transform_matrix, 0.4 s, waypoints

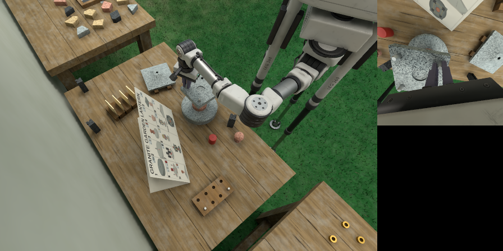R 400 -482 207, 0 0 -100, -8 -100 0, 11. Base. Camera 1000 -212 1042, -42 -18 -89, -40 92 0
matrix: 0.996 -0.085 -0.005 0.400 -0.085 -0.996 -0.004 -0.482 -0.004 0.004 -1.000 0.207; gripper: 0.011
base: 0.000 0.000 0.000

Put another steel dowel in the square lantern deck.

matrix: 0.996 -0.084 -0.005 0.400 -0.084 -0.996 -0.003 -0.482 -0.004 0.003 -1.000 0.200; gripper: 0.000
